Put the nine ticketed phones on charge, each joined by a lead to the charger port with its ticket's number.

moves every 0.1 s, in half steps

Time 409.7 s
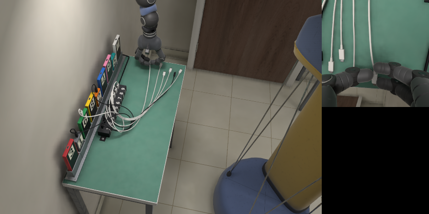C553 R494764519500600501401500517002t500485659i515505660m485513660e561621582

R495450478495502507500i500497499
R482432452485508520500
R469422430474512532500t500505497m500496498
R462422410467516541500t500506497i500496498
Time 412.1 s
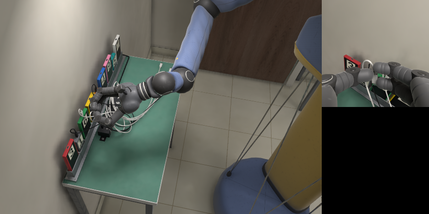C553 R448714403410540484476485596001t500485659i515505660m485513660e555692527

R461502400486524516500e482572331
R460504398484524516500e485560328
R454512413484520516500e491542358
R449522438482516516500e497526398
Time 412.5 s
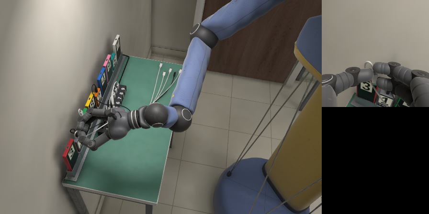C553 R438715384404529494492494600001t500485659i515505660m485513660e552704495

R452528470483510512500
R461532493487504510500
R473522506491500507500
R483514506495498505500
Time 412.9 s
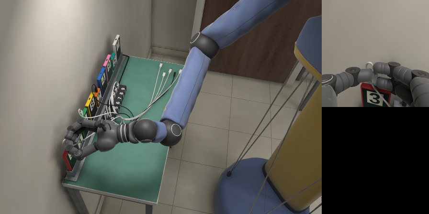C553 R429721380402521496497504600001t500485659i515505660m485513660e552706487

R492506503
hold
R504498497
hold
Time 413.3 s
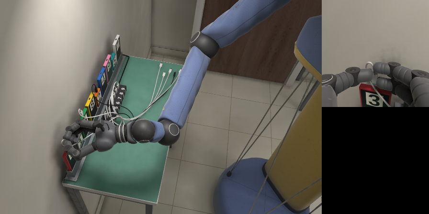C553 R428722381402521495496505600001t500485659i515505660m485513660e552706488

hold
hold
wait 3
R508500499498500500500
R512504498
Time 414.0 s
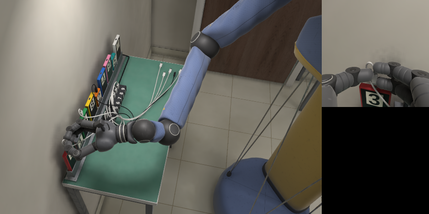C553 R429722381402521495496506600001t500485659i515505660m485513660e552706488

R510506499
R504504499
R500500500
R498498500
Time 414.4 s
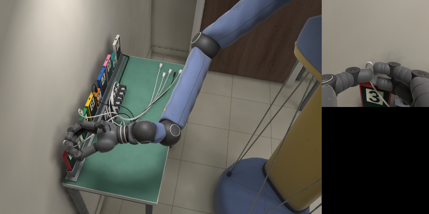C553 R429724381402520495496506600001t500485659i515505660m485513660e553706488

hold
hold
hold
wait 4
R504496503484500504500e502498516
